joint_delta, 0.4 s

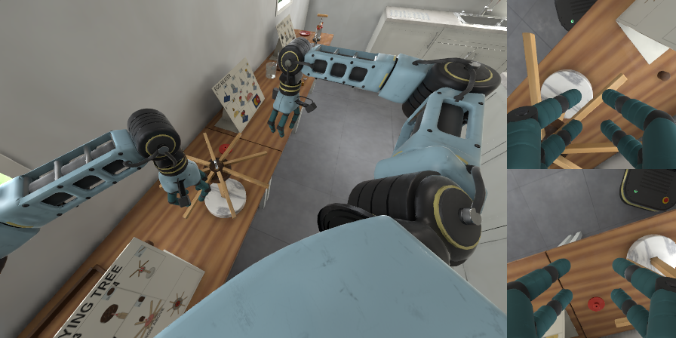R joints 117 76 -116 104 -84 89 101, 443 -391 339, -1 0 -100, -26 97 1, 41, tips 18 -29 131, 19 29 131, -19 29 131, -19 -29 131. L joints 82 15 -82 103 -96 97 167, 385 -24 318, 0 0 -100, 19 98 0, 20, tips 19 18 131, 19 -18 131, -19 -18 131, -19 18 131. Torso joints 818. Base. Camera 115 -43 738, 48 -33 -81, -56 -83 0

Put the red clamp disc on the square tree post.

R500501500500499500499501t500500500i500500500m500500500r500500500 L494742542675543522434499i500500500m500500500r500500500 B500500500
